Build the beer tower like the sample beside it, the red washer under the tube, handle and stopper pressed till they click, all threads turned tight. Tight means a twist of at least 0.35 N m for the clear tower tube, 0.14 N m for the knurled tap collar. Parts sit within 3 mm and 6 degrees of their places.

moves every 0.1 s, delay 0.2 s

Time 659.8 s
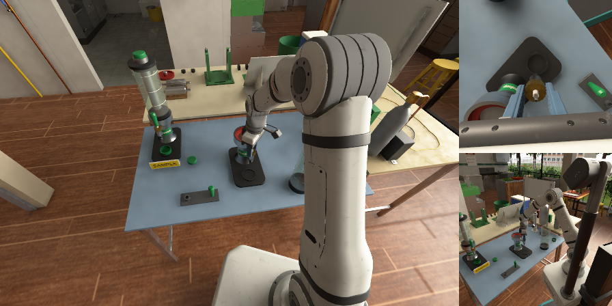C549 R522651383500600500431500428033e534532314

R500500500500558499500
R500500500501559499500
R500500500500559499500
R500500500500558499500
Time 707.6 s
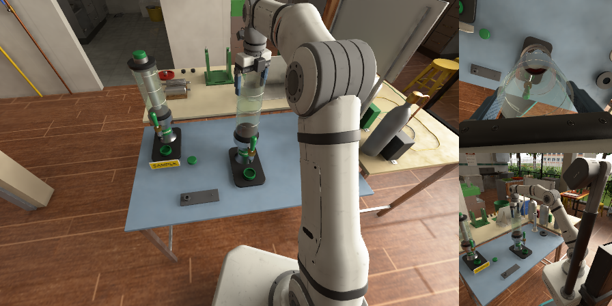C549 R517595409499600500589500546098e534535317

R500500500500496500500
R500500500500477500500
R500500500500456500500
R500499500500445500500
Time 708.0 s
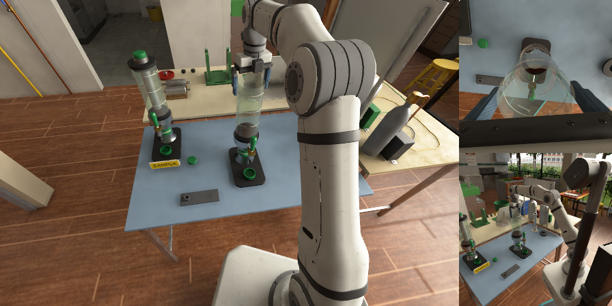C549 R517596409500600500591500541110e534535318

R500499500500442500500
R500500500500442500500
R500500499499443501500
R500500499499443501500
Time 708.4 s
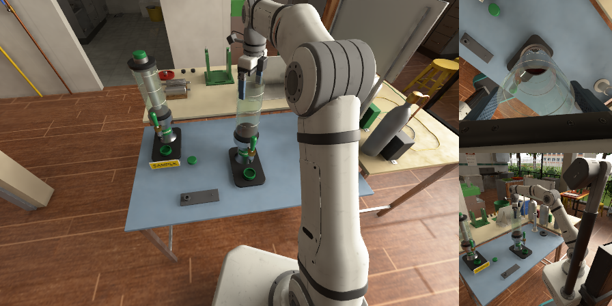C549 R517596409500600500536499593110e533535317

R500500500500442500500
R500500500500442500500
R500499500500443500500
R500500500500443501500
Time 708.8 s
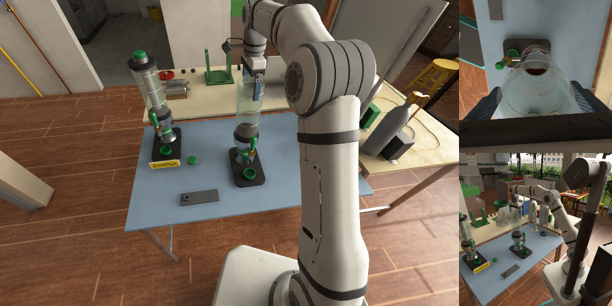C549 R517596409500600500455500589110e533535318

R500500500500443501500
R500500499500442500500
R500499499500442500500
R500499500499443500500
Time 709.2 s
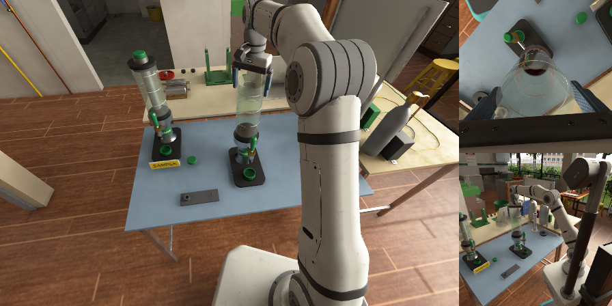C549 R517596409499600500404499527110e534535317

R501500500500443500500
R500501500500443500500
R500499499500442500500
R500499500500442500500
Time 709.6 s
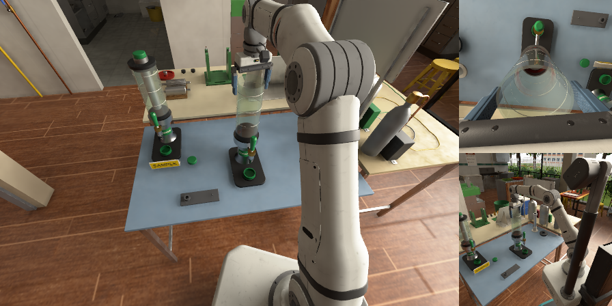C549 R518596409500600500415500447110e534535317

R500500501500443500500
R500500500500443500500
R500500500500443500500
R500500500500442500500
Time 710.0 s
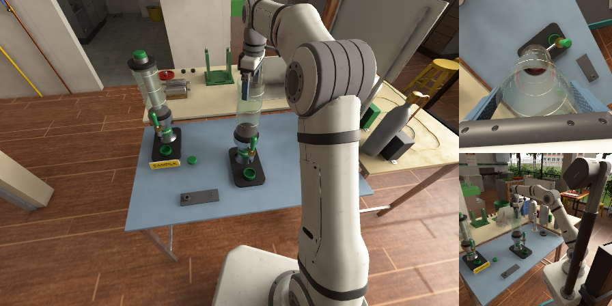C549 R517596409500600500481500402110e533535318

R500500500499442501500
R500500500499443501500
R500500500500443500500
R500499499501443500500
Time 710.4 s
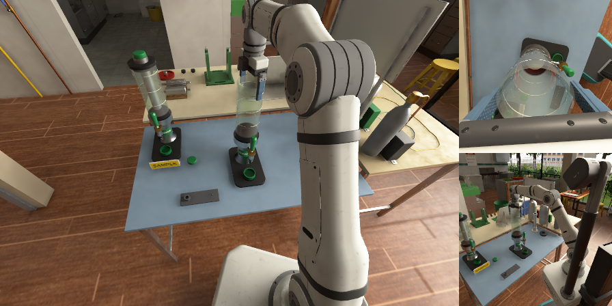C549 R517596409500600500560500420110e534536318

R500499499500446500460
R500500500500461500460
R500500500500479500460
R500500499500493501460
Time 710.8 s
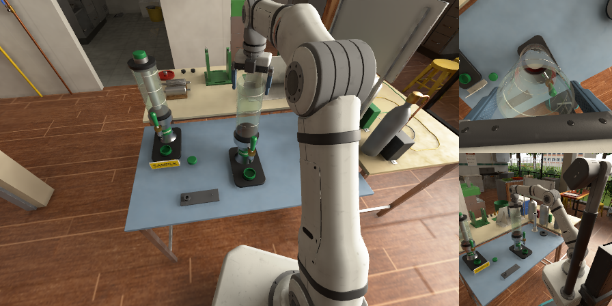C549 R517596409500600500599500486110e533535318

R500499499500498501460
R500499500500500500490
R500499500500500500490
R500499500500501500490
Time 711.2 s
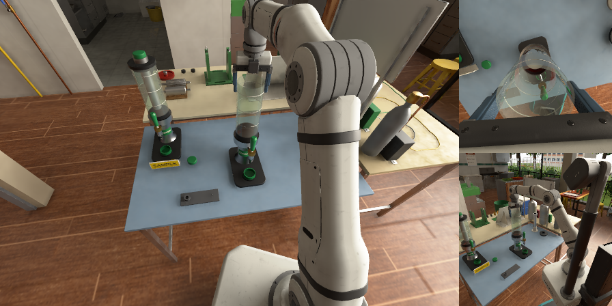C549 R517596409500600500600500497099e534535317

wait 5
R500498500
hold
hold
R500498499500523500500
R500498499500546500500
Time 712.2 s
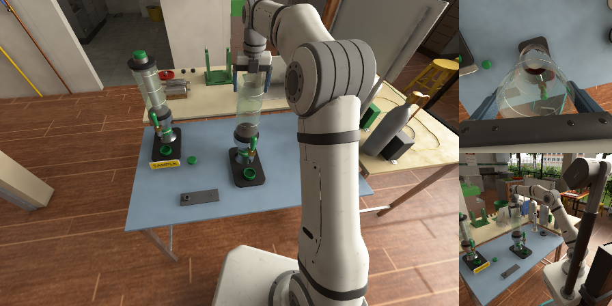C549 R517596409500600500600500497099e534535317

R500498499500557500500
R500498499500558500500
R500498499500558500500
R500498499500558499500
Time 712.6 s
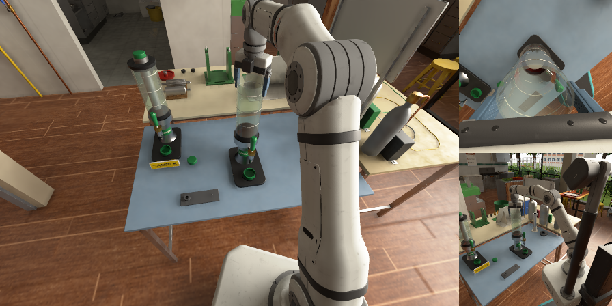C549 R517596409500600500579500439099e534535317

R500498499500558499500
R500498499500558499500
R500498499500558499500
R500498499500557499500
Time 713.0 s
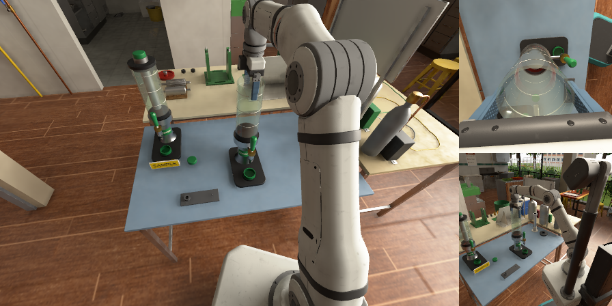C549 R517596409499600500496500400099e534535317

R501498499500557499500
R501498499500558499500
R501498499499558499500
R501498499499558499500
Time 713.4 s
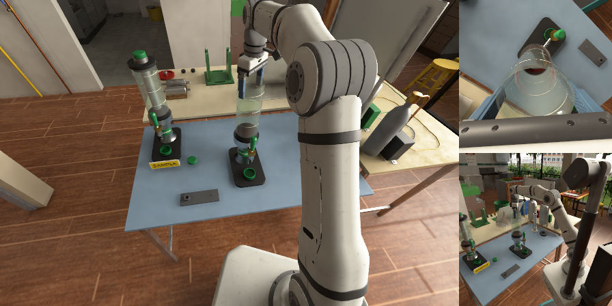C549 R517596409499600501424500435099e534535317

R501498499499558499500
R501498499500558499500
R501498499500558499500
R501498499499558499500
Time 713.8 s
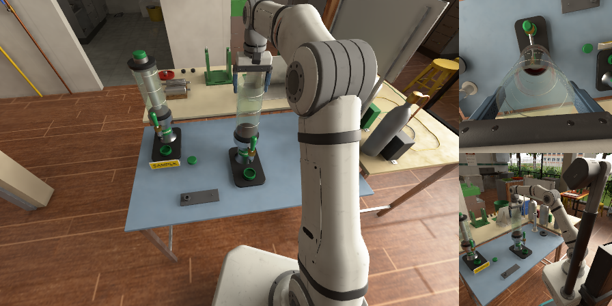C549 R518596409499600500401499514099e534535317

R501498499499558499500
R500498499499558499500
R500498499499558499500
R500498499499557499500
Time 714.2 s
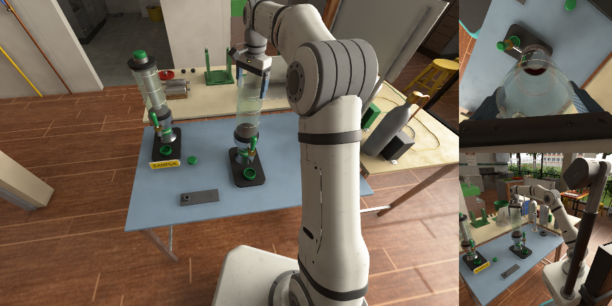C549 R518596409499600501436499577099e534535317

R500498499499557499500
R500498499499558499500
R500498499499558499500
R500498499499558500500
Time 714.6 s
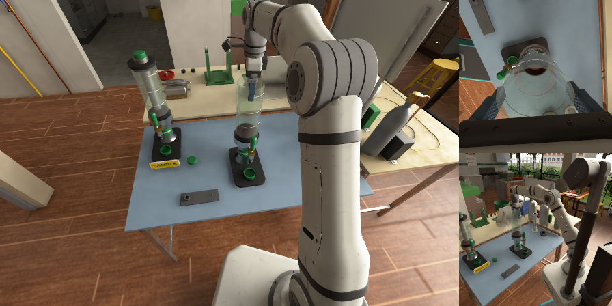C549 R518597409500600501524499597099e534535317

R500498499499558500500
R500498499499554500511
R500498499499535500500
hold
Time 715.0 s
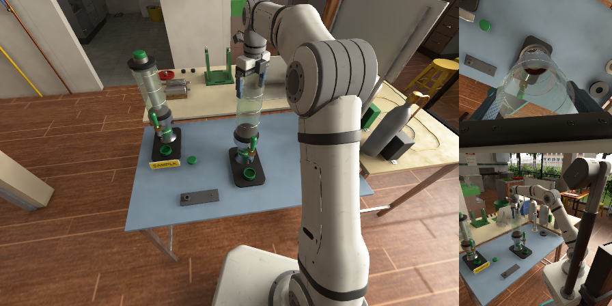C549 R518597409500600501587500549099e534535317

hold
R500501500500496500500
R500500500500478500500
R500500499500458500500
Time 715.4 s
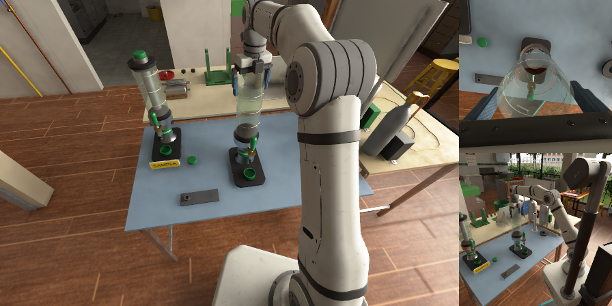C549 R518596409500600500592500540110e534535317

R500500500499447500500
R500500500499446500500
R500500500500446501500
R500500500500445501500
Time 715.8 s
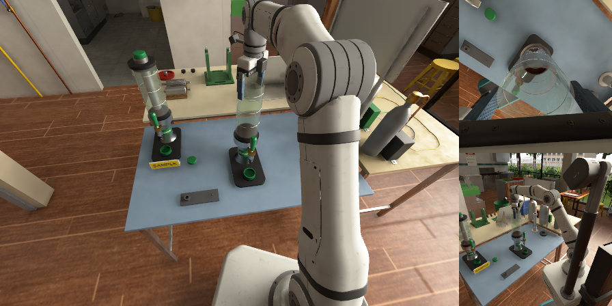C549 R518596409500600500546500589110e534535318

R500499500500445500500
R500500500500446500500
R500500500500446500500
R501499499499445501500
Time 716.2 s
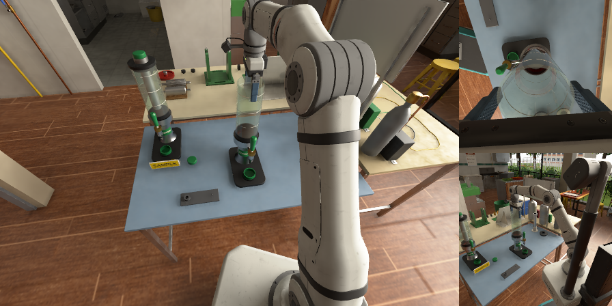C549 R517596409500600500479500598110e534535318

R500499500499445500500
R500500500500446500500
R499500500500446501500
R500500499500445501500
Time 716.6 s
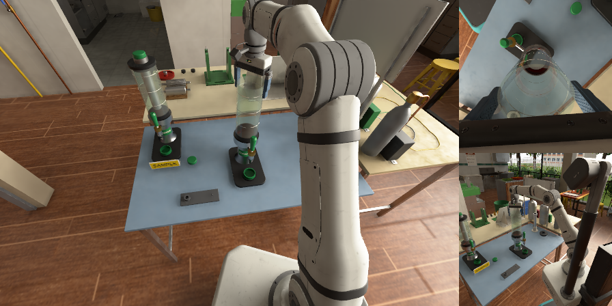C549 R518596409500600500411500546110e534535318

R500500500500445500500
R500500500500446500500
R500499500500446500500
R500500500500445500500
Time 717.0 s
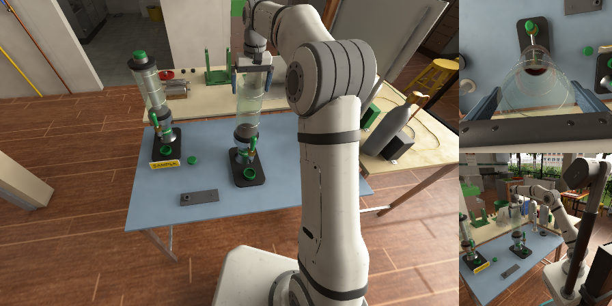C549 R517596409500600500405500469110e534535318

R500500499500445500500
R500500499500446500500
R500499500500446500500
R500499500500445500500
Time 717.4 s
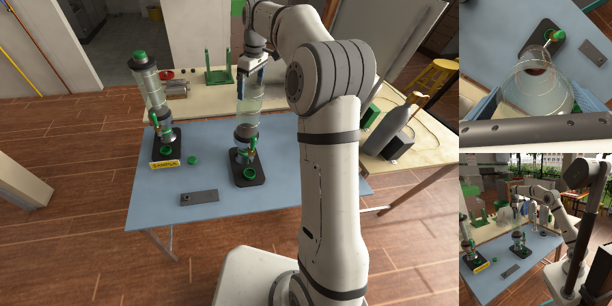C549 R518596409500600500455500411110e534535317

R500500500499445500500
R500500499500446500500
R500500500500446501500
R500499500500445501500
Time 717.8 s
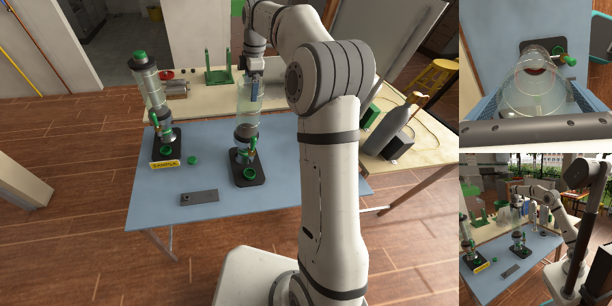C549 R518596409500600500522500402110e534535318

R500500500500445500500
R500500500500449500460
R500499499500464500460
R500500500500480500460
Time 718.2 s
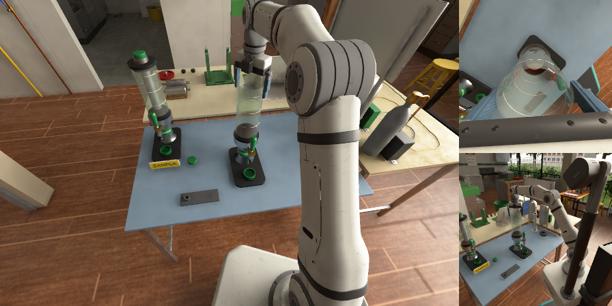C549 R518596409500600500589500454110e534535318

R500500500
R500500500500498500460
R500500499500500500490
R500500499500500500490
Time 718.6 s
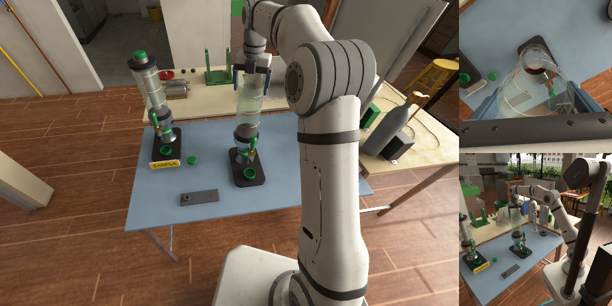C549 R518596409500600500596500471100e534535317

R500500499500500500490
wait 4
R500500500500523500500
R501500500500545500500
R501500500500555500500
R500500500500556500500
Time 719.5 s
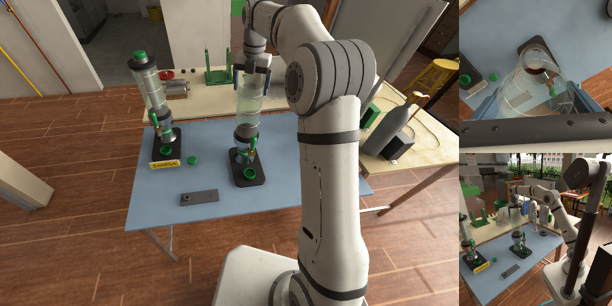C549 R517596409500600500587500451099e534535318

R500500500500556499500
R501500500500556499500
R501500500500556499500
R501500500500556499500
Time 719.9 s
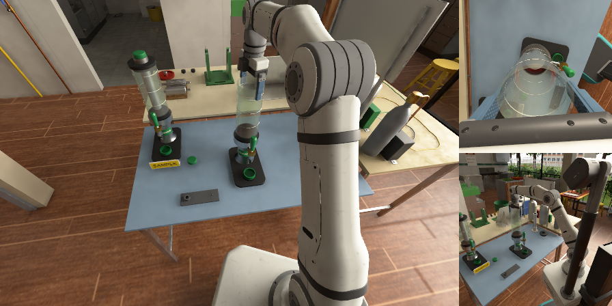C549 R517596409500600500525500403099e534535318

R501500500500556499500
R501500500500556499500
R501500500500556499500
R501500500500556499500
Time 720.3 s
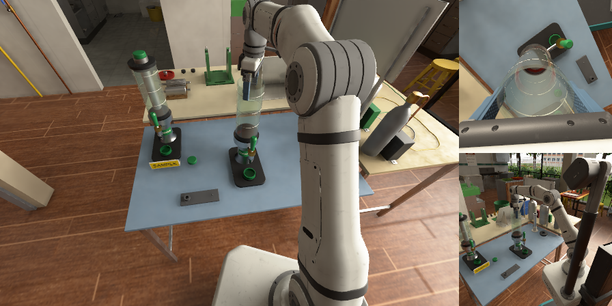C549 R517597409499600500447500415099e534535318

R501500500499556499500
R501500500499555499500
R501500500500555499500
R501500500500556499500
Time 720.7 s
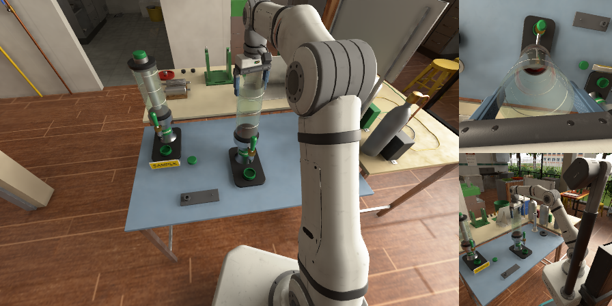C549 R518597409499600500402499480100e534535318

R501500500500556499500
R501500500499556499500
R501500500499556499500
R501500500499553499500
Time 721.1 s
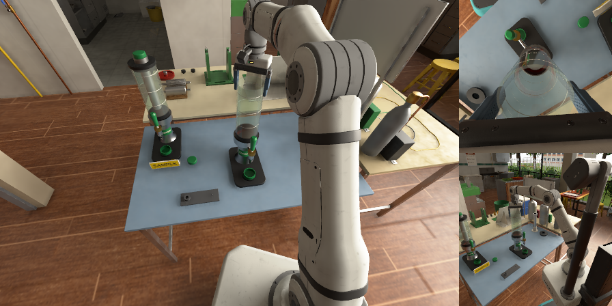C549 R518597409499600501417499556099e534535318

R501500500499540499500
R501500500499525499500
R501500500499517499500
R501500500499515499500
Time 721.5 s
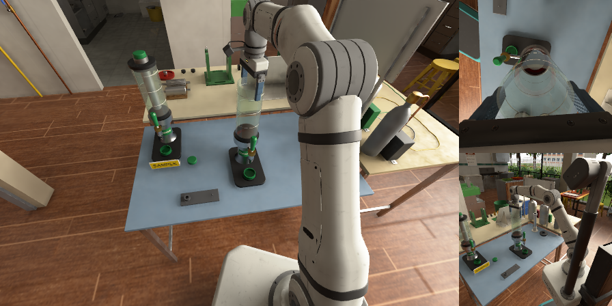C549 R518597409499600501469499595099e534535317

R501500500499515499500
R501500500499516499500
R501500500499516499500
R501500500499515499500
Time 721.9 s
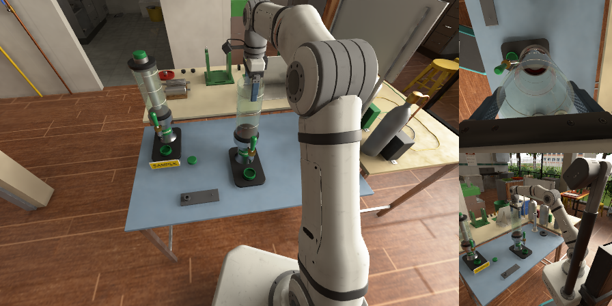C549 R518597409499600501491499600099e534535317

R501500500499512500500
R501500500499509500500
R500500500500500500500
hold
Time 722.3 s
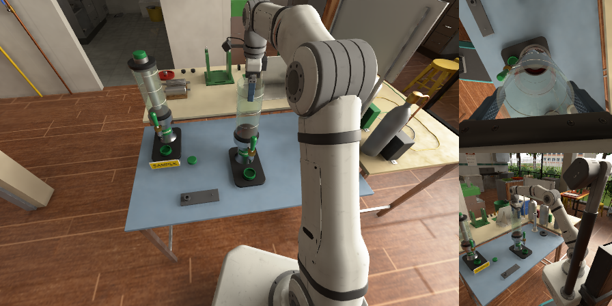C549 R518597409500600501509499600099e534535317

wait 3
R500500500500498500511
R500499500
hold
hold
